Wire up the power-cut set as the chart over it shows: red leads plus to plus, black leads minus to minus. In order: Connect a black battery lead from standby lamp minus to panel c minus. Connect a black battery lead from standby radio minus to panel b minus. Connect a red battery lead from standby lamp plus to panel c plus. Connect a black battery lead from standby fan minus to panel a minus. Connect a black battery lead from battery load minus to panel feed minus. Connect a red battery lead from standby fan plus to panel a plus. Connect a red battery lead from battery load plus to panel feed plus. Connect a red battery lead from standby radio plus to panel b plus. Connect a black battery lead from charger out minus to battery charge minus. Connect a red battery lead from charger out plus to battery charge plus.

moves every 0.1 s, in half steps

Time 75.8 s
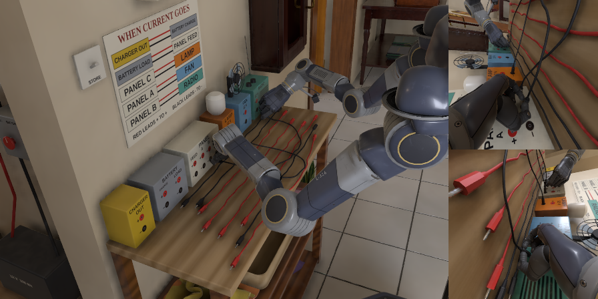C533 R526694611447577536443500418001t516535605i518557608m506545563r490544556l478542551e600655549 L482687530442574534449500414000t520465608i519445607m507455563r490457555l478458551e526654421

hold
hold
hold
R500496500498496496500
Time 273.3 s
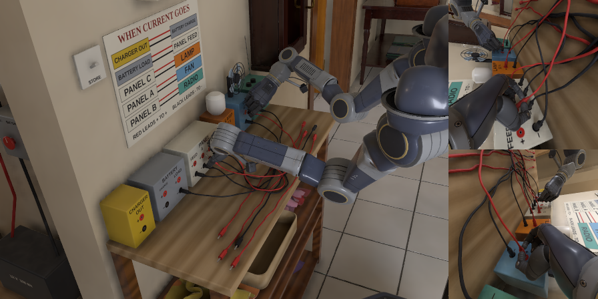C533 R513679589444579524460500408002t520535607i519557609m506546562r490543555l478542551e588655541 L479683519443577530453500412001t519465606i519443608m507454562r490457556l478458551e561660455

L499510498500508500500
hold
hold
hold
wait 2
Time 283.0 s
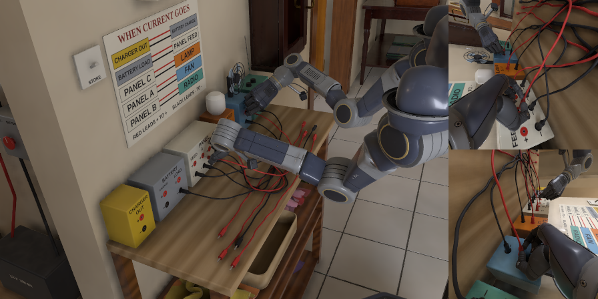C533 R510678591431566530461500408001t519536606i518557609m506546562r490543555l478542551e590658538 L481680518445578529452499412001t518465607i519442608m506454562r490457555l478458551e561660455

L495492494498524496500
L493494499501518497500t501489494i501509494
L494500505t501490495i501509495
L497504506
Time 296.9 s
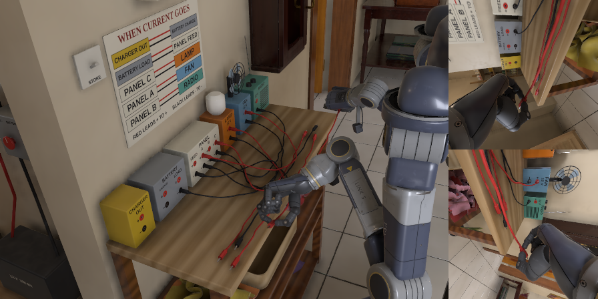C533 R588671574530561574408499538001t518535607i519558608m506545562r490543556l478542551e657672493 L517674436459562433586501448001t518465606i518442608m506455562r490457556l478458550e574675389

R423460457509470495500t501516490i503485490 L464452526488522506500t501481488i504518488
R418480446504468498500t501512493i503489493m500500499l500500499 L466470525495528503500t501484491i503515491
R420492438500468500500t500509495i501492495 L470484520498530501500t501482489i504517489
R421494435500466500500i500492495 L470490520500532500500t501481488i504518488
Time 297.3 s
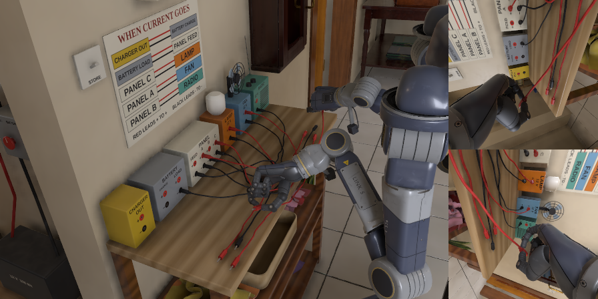C533 R570666564513557581401500516001t518536606i522557608m506545562r490543555l478542550e651675498 L509666441445557439574499433001t518465606i518442608m506455562r490457556l478458550e577676394

R419496436500466500500t501508496 L468494521500532500500t502480487i505519487
R417496437498466501500m500500501 L467496524501532502500i504519487
R417496437498466501500 L467498524503532501500
R419496436500466500500t502510494i501490494l501500501 L467496524502532499500
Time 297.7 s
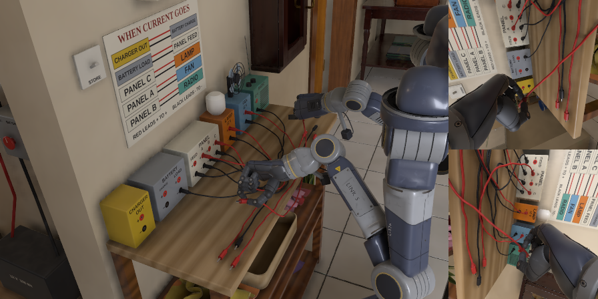C533 R551665550492557582400500491001t517535606i519558608m506545562r490543555l478542550e642677501 L501666447433558454556499417001t518465606i519442608m506455562r490457556l478458550e578676391

R420496438500466500500t502508495i501492495 L469496523500532500500e502500499
R420496438498466501500 L469496523500532500500
R420496438498466501500t501511494i502490494 L466496522501532502500
R420496438501466502500t501513493i502488493 L465496523503532501500
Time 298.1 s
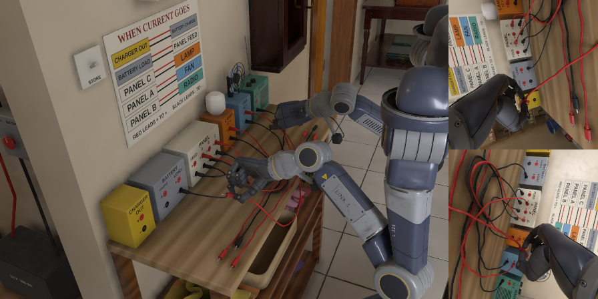C533 R532664536472558577406501466002t518534606i519557607m506545563r490543556l478542551e631678503 L493665453424558471535499406001t518465606i519442608m506455562r490457556l478458550e579676394

R421496440501468502500t502515492i503487492 L466496522500532500500
R423496443498468501500t502517490i503485491 L471498522500530500500e547504645
R426496446498468501500t502520488i504483489 L472500524500530500500e532490660
R424496445498468501500t502520487 L469496523501532502500e494482632
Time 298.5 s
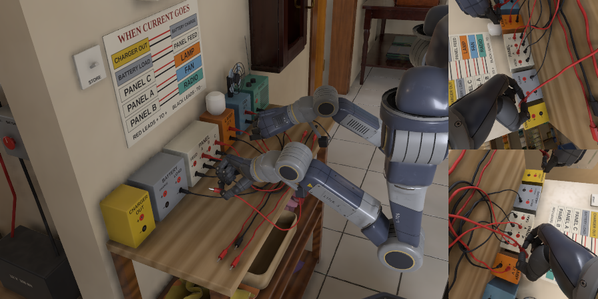C533 R514664523455557568417500444002t519535607i518557607m506545563r490543556l478542551e619678503 L485665459420559489513500401001t518465606i519442608m506455562r490457556l478458550e587677421

R421500444498466501500t502521487i504481488 L466496522501532502500e464480596
R420510447496466497500e441486495 L466502520501532502500
R422520455495466494500 L466506520498532501500
R428532466492468489500 L468508521498532501500
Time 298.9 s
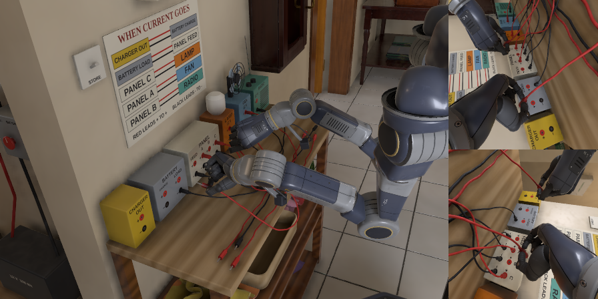C533 R495666511441560554433501425002t519534607i519557608m506545563r490543556l478542551e605674502 L477666464419558509489500401001t518465606i519442608m506455562r490457556l478458550e577673438

R433540476488468486500 L470512520499532498500
R433546481487468484500 L470516520500532496500t502480488
R439546487487472484500 L468520521499530494500t502484491i503515490
R453536497488484486500 L469524518497530495500t502483490i503517489
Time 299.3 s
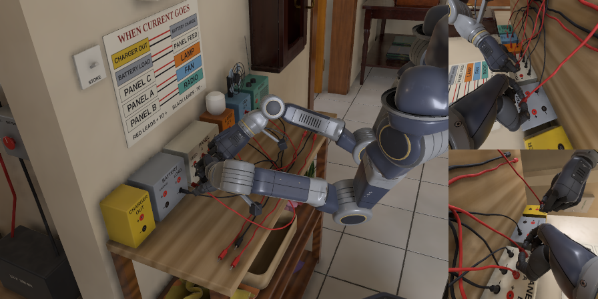C533 R480676506439571534452501412002t519534607i519557608m506545563r490543556l478542551e591668505 L470669470425560527466500406001t518465607i519442608m506455562r490457556l478458550e564668445

R470526507492494489500 L473524517497528495500t502485491i503515490
R484518508496500493500t502521486i504482488 L480520513498522496500t501490495i502511494r499499499
R493510508497500495500t501517489i503486491 L489514508499514498500t501491495i502510494
R498504505t500513492i502490494m500500499r500500499l500500499 L497504504499508498500
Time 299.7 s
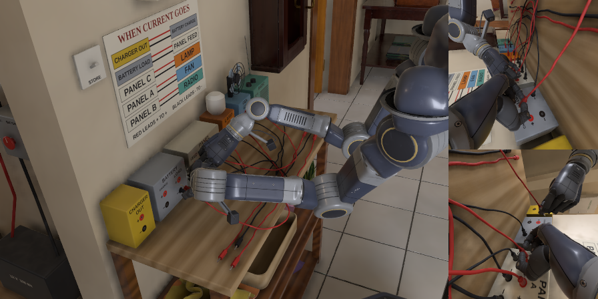C533 R475681507443577530454500411002t519534607i518557608m506545563r490543556l478542551e586665507 L465674473432563538450500413001t518465607i518442608m506455562r490456555l478458550e554664446

Rt500511493i502492495
hold
Rt500511494i501491495
hold
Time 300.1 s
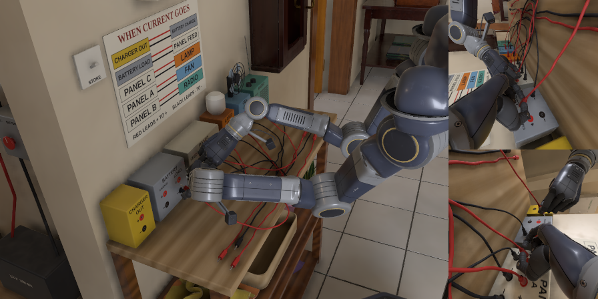C533 R475681507443577530454500411001t517535606i519557608m506545562r490543555l478542550e585664507 L465674473433563539449500414001t518465607i519442608m506455562r489456555l478458550e553663446

hold
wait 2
L503498501
R503500501
L503498501
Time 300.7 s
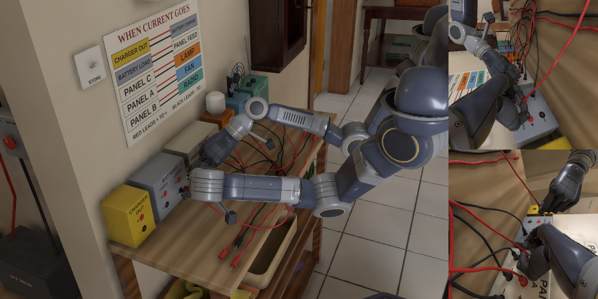C533 R475681507443577530454500411002t517535607i518557608m506545562r490543555l478542550e585664507 L465674473433563539449500414001t518465607i519442608m506455562r489456555l478458550e553663446

hold
hold
R497498504496502493500
R493498508492502484500
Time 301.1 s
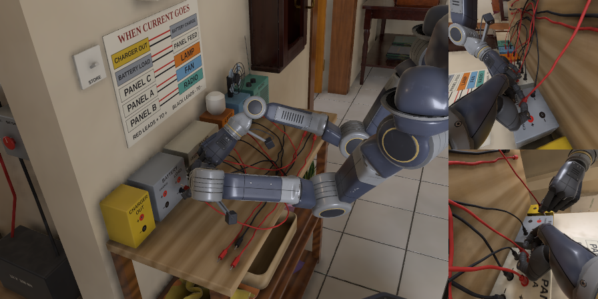C533 R475681508446579529453500412002t517535607i518557608m506545562r490543555l478542550e584664507 L465674473433563539449500414001t518465607i519442608m506455562r489456555l478458550e553663446

R491498509
R491500505
R493502499
R495502498500500500500
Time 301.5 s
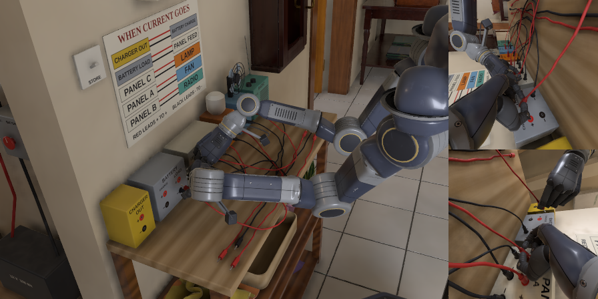C533 R472682508449582527453500412002t517535607i518557608m506545562r490543555l478542550e580661508 L465674473433563539449500414001t518465607i519442608m506455562r489456555l478458550e553663446

R496500500
hold
R499492503501500502500
R499488503502500504500t502512494i503489493m500500501r500500501l500500501
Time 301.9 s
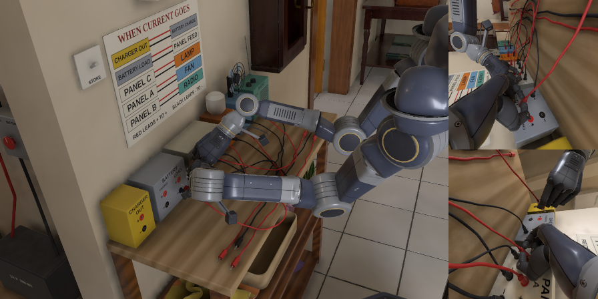C533 R472682508449582527454500411001t518535607i518557608m506545562r490543555l478542550e580660508 L465674473433563539449500414001t518465607i519442608m506455562r489456555l478458550e553663446

R500486504503500505500t502514492i503487491 L503498501
R500488504501500506500t501516491i502485490
R500490500t501518489i500484488
R498492501501500502500t502520487i503482487
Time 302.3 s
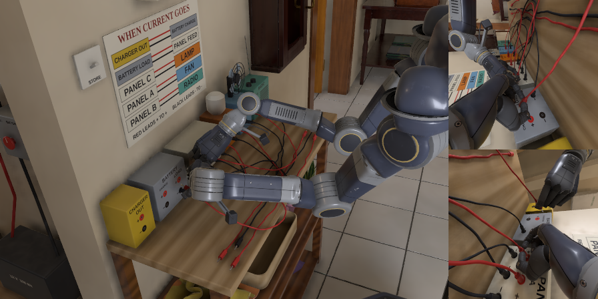C533 R472680509447580528454500411001t518535607i519557608m506545563r490543556l478542551e580661508 L465674473433563539449500414001t518465607i519442608m506455562r489456555l478458550e553663446

R497494504t502521486
hold
hold
hold
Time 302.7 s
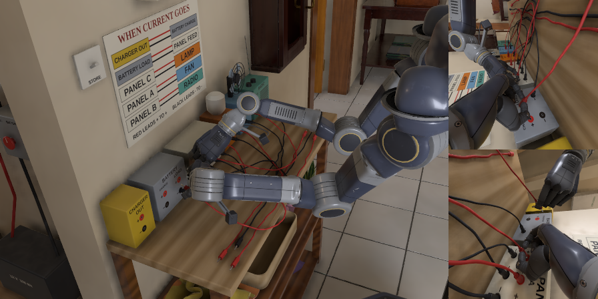C533 R472680509447580528454500411001t519535607i519557608m506545563r490543556l478542551e580660508 L465674473433563539449500414001t518465607i519442608m506455562r489456555l478458550e553663446

R497496504506502511500
R496496505510502519500
R494496505512500523500
R491494509512500523500
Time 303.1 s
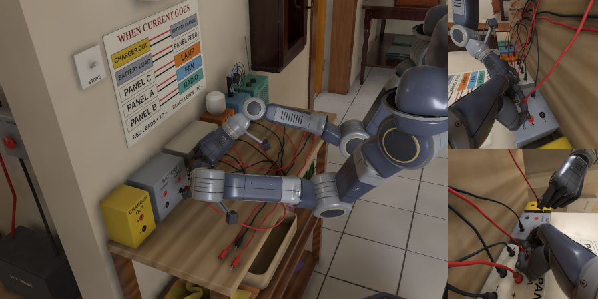C533 R471679509438571533454500411001t519535607i519557607m506545563r490543556l478542551e584663507 L465674473433563539449500414001t518465607i519442608m506455562r489456555l478458550e553663446

R488494511508500516500
R486496512
R483498516
R483500516
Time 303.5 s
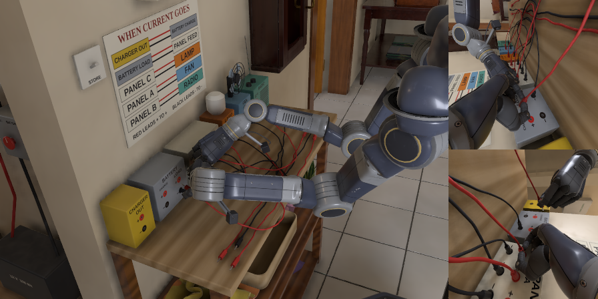C533 R469678510434567534454500411001t520534607i519556607m506545563r490543556l478542551e585664508 L466674473433563539449500414001t518465607i519442608m506455562r489456555l478458550e553663446

R483500516
hold
R490500512
R492502511
R495502507
R497504504
